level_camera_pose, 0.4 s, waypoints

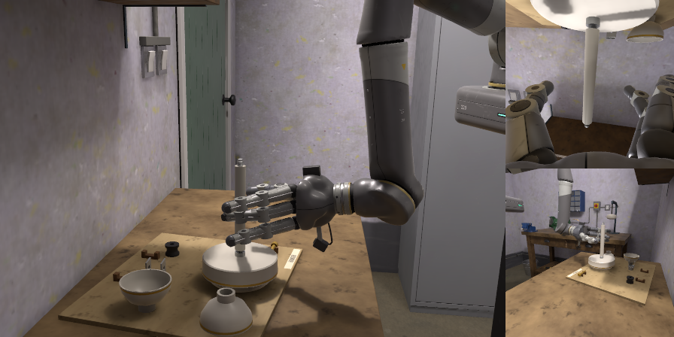R -12 306 954, -95 14 26, -27 1 -96, 130, tips 0 -79 176, 30 120 161, 0 74 178, -30 123 158. Camera 482, 0 24 97, 100 -1 0
R497577489405514526473501404130t500500500i500500500m500500500r500500500

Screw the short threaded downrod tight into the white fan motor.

R496572489413549510488499401101t500511500i500504496m500480500r500502499
